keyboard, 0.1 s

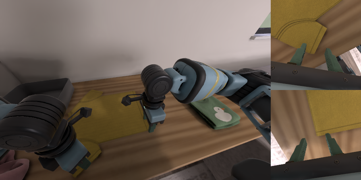R 54 341 210, 0 100 0, -26 0 97, 50. L -173 348 90, 0 100 0, 84 0 -54, 49. Base. Head -16 38. Camera 1166, 0 62 78, 100 0 0

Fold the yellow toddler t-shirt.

R> f6 x8 L> d1 f6 s2 e3 x7
